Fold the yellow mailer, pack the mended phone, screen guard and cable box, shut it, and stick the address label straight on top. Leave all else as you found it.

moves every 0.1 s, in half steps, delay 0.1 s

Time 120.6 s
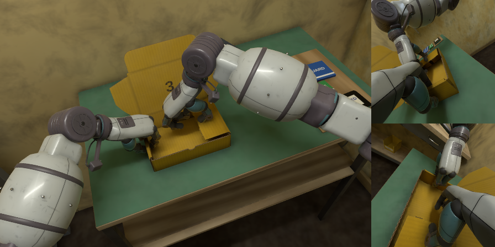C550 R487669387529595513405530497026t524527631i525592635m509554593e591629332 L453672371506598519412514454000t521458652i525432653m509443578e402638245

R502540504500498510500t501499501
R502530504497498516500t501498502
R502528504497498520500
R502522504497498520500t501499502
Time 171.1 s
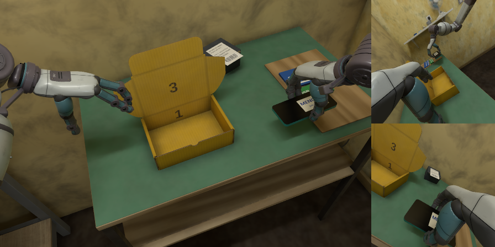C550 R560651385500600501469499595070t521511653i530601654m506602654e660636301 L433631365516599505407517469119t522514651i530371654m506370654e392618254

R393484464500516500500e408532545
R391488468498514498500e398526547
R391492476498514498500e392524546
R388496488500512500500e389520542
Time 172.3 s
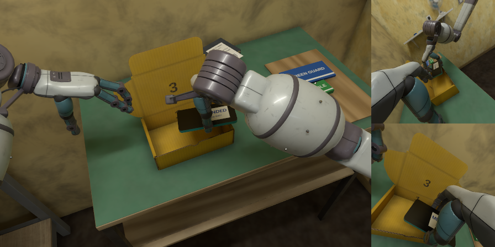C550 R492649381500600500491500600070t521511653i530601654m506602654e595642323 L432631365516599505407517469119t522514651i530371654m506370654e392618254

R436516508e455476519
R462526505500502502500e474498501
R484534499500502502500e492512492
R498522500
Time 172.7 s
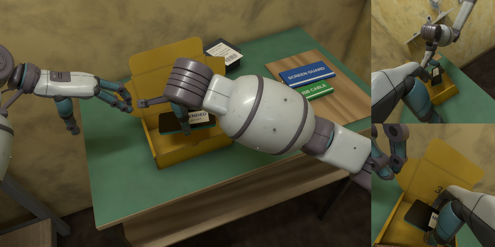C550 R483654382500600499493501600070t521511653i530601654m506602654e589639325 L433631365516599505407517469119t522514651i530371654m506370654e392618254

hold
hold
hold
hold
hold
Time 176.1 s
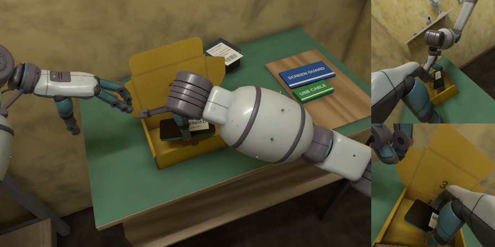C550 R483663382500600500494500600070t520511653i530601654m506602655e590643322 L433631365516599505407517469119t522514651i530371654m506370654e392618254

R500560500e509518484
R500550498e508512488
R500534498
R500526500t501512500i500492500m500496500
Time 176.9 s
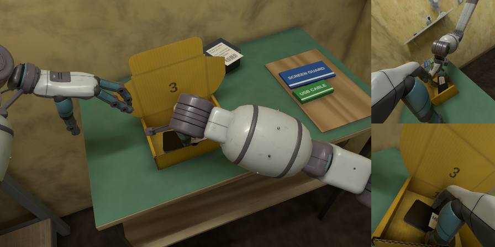C550 R483675382500600501494499600072t520509653i530601654m506602654e591646318 L433631365516599505407517469119t522514651i530371654m506370654e392618254

Ri500503500
Rt500498501i500506501m500505501
Rt501496500i500509500m500508501
Rt501496500i500510500m500509501
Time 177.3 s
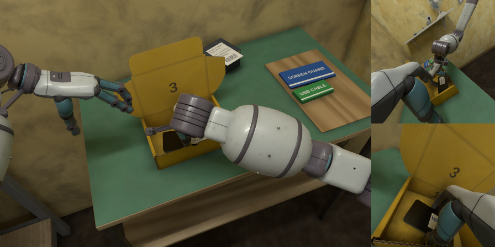C550 R482675382500600501493499600075t520508653i530603655m506604654e591647318 L433631365516599505407517469119t522514651i530371654m506370654e392618254

Ri500510500m500509501
Rt502496500m500509501
Ri500502500m500509501
Rt502496500i500497500m500509501
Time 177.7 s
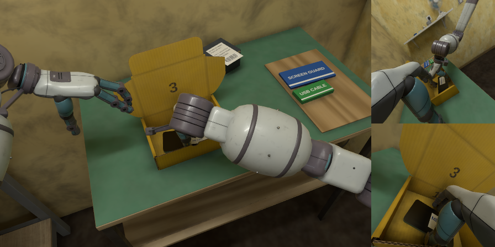C550 R483675382500600501493499600082t521507653i530613655m506607654e591646319 L433631365516599505407517469119t522514651i530371654m506370654e392618254

Ri500496500m500509501
Rt501499500i500498500m500503501
Rt500501500m500500501
Rt500506500i500497500m500497500
Rt501511500i500493500m500496500
R500494498t501513499i500492500m500495500
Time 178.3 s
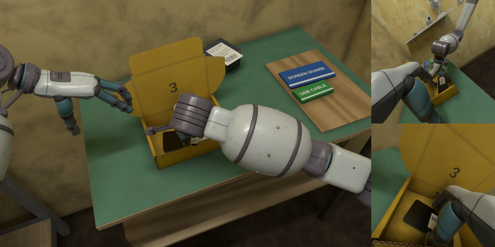C550 R483675382500600501493499600080t521508653i530609654m506609654e591646319 L433631365516599505407517469119t522514651i530371654m506370654e392618254

R500468500t501510500i500495500
R500434502t500506500i500495500m500494500
R500404500t499492500i500503500m500503500e489466530
R516396503t499490500i500505500m500505500e501462534
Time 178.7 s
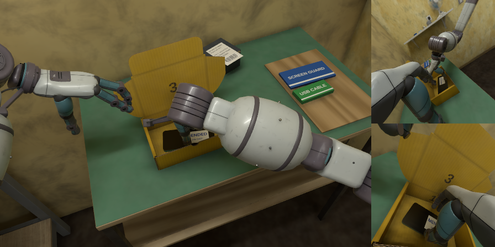C550 R483663382500600500494500600065t522517653i530603655m506603654e590643322 L433631365516599505407517469119t522514651i530371654m506370654e392618254

R544398511500498500500t499486500i500510500m500510500e525462533
R579426521500496500500t500487500i500511500m500511501e559474520
R607460530498492500500t500488500i500510500m500510501e592486507
R625488534498492498500e610494494
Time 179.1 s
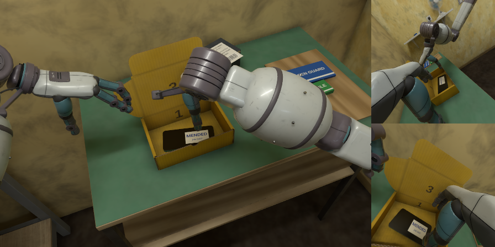C550 R497647386499600500490499600095t521501653i530616655m506616655e601637326 L432631365516598506407517469119t522514651i530371654m506370654e392618254

R629496534498492500500e614492488
R625494536500492500500e613488482
R623496538500492500500e609486480
R621500546500492500500e601482479
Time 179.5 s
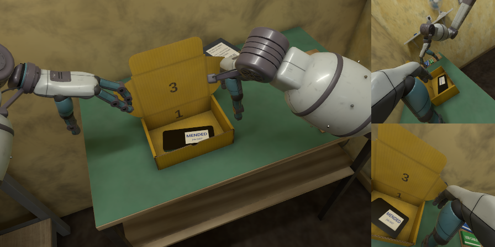C550 R523646394500600501484499599101t521497653i530618655m506618655e625635323 L433631365516599506407517469119t522514651i530371654m506370654e392618254

R616506558498494500500e589480481
R610506572500496500500e575476485
R603508578500496500500e563474486
R601512579500496500500e554476488
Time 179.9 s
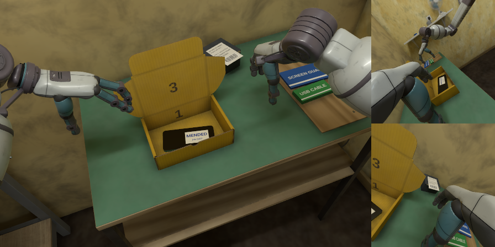C550 R547647407500600500480500598101t521497653i530618655m506618655e641630319 L433631365516599506407517469119t522514651i530371654m506370654e392618254

R601510579500496500500e548476490
R601512579500496500500e542478491
R601510581502496502500e536476495
R601512581502496500500
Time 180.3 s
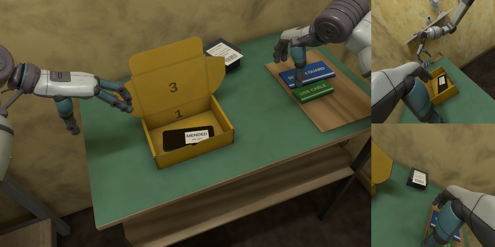C550 R568649424500600499477501597101t521497653i530618655m506618655e650625318 L433631365516599506407517469119t522514651i530371654m506370654e392618254

R601510579502496500500
R599512577502496500500
R594512573502496500500
R578520563502496500500
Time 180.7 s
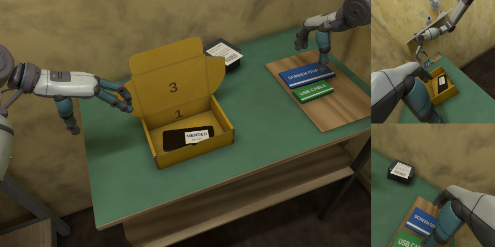C550 R589652440500600499474501596101t521497653i530618655m506618655e653620319 L433631365516599506407517469119t522514651i530371654m506370654e392618254

R560534548
R539546531502498500500
R518550515
R502540504
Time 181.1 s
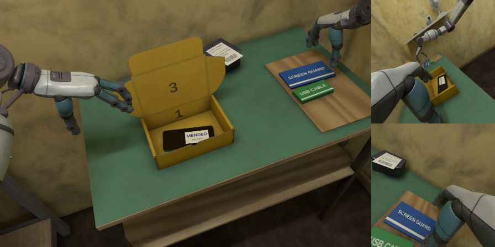C550 R598660448500600500472500596101t521497653i530618655m506618655e652621320 L433631365516599505407517469119t522514651i530371654m506370654e392618254

R496522498
hold
hold
hold
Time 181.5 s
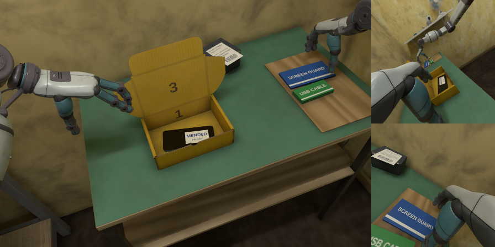C550 R598663448500600500472500596101t521497653i530618655m506618655e652622319 L433631365516599505407517469119t522514651i530371654m506370654e392618254

hold
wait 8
R504518498
R508536496
R508546494e506510488
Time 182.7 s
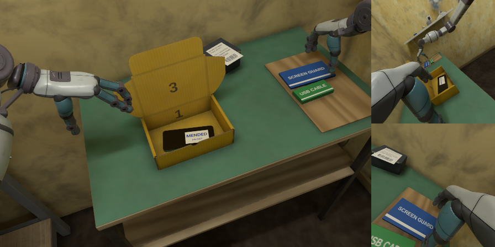C550 R599666447500600500472500596101t521497653i530618655m506618655e652623318 L433631365516599505407517469119t522514651i530371654m506370654e392618254

R506542496
R504534498502500500500
R500526498
R498512500
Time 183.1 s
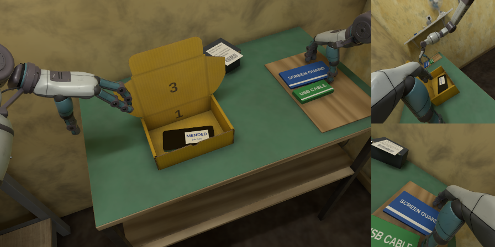C550 R599673447500600501472499596101t521497653i530618655m506618655e652625317 L433631365516599505407517469119t522514651i530371654m506370654e392618254

hold
R500502500
Rt500501500i500498500m500499500
Rt500505500i500495500m500496500
Rt500508500i500492500m500492500
Rt500510500i500495500m500490500
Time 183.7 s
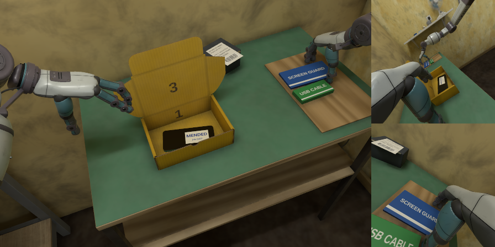C550 R599674447500600501472499596096t521500653i530615655m506616655e652625317 L433631365516599505407517469119t522514651i530371654m506370654e392618254

Rt500504500i500495500m500495500
Rt500504500i500497500m500496500
Rm500499499
Rt500506500i500496500m500498499
R500500502t500509500i500494500m500497499
R494500508m500497500
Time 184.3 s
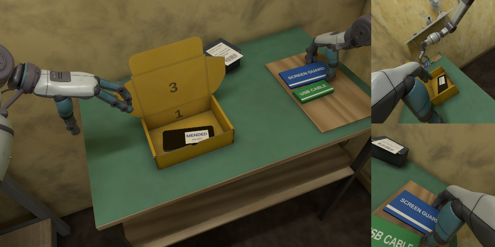C550 R599674447500600501472499596081t521507653i530609655m506609654e652625317 L433631365516599505407517469119t522514651i530371654m506370654e392618254

R488500512t500509500i500493500m500496500
R472500507t501508500i500494500
R456500499t501506500i500495500m500497500
R434500488t501504500i500497500m500498500
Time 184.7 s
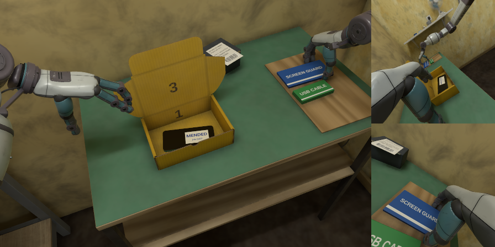C550 R595674448500600501472499596080t521508653i530608654m506608654e648626319 L433631365516599505407517469119t522514651i530371654m506370654e392618254

R425500479t500503500
R417500475t500503500i500498500m500499500
R419500475t500502500
R427500478i500499500
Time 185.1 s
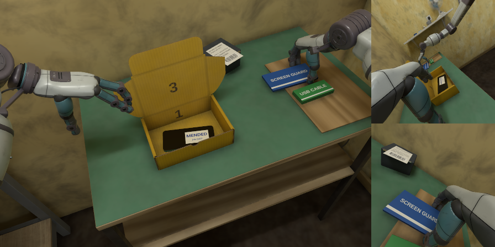C550 R580674444500600501472499596081t521507653i530608654m506608654e643630319 L433631365516599505407517469119t522514651i530371654m506370654e392618254

R439500482t500502500
R452500486e484502505
R466500491t500501500i500499500
R482500493i500499500m500499500
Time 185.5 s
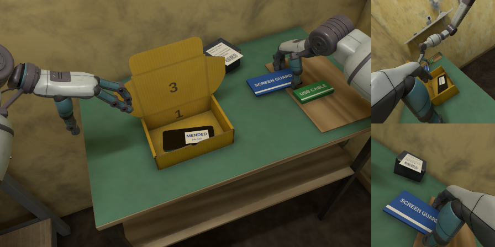C550 R568674441500600501472499596081t521506653i530608654m506608654e639631320 L433631365516599505407517469119t522514651i530371654m506370654e392618254

Rt500499500i500501500m500501500
hold
Rt500499500i500502500m500502500
Rt500498500
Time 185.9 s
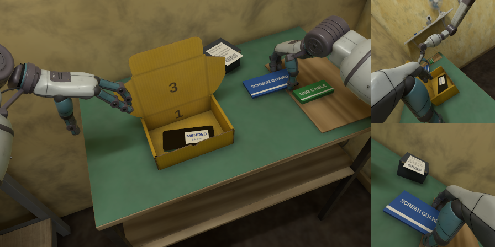C550 R566674440500600501472499596083t521506653i530609654m506609654e639631320 L433631365516599505407517469119t522514651i530371654m506370654e392618254

Rt500496500i500503500m500503500
Rt500495500i500505500m500504500
Rt500497500m500504500
Rt500499500
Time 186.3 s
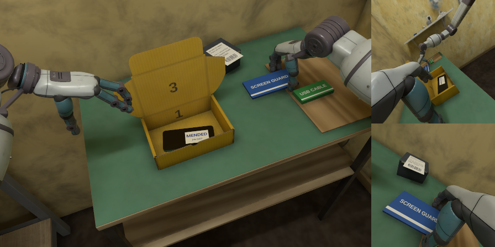C550 R566674440500600501472499596092t521501653i530614654m506614654e639631320 L433631365516599505407517469119t522514651i530371654m506370654e392618254

R496500500
R478500495
R460500489
R450502484
R452504484
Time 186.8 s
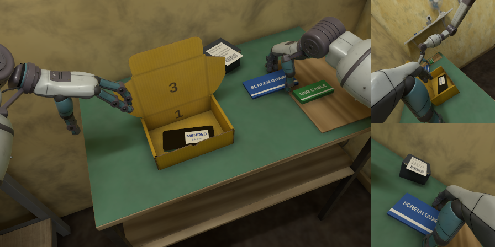C550 R561674439500600501472499596093t521501653i530614654m506614654e635632321 L433631365516599505407517469119t522514651i530371654m506370654e392618254

R468510491
R488514498
R500510500
hold
